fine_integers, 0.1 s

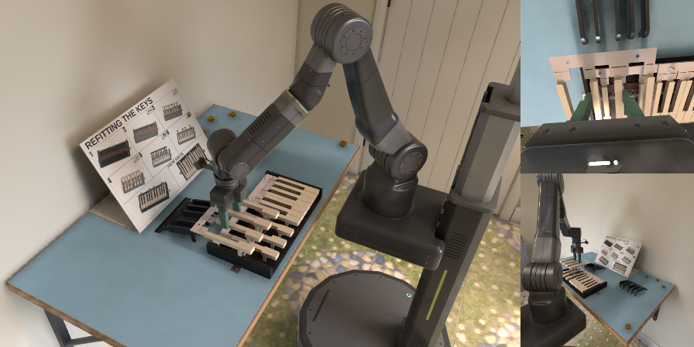R 403 320 110, -3 0 -100, 0 -100 0, 53. Base. Camera -75 1109 1004, 35 -70 -63, -89 -45 1
40262,32043,10993,31395,-68,-545,5260,0,0,0

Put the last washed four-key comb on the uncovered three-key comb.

37008,28794,10046,31355,-70,-59,4271,10,3,-3
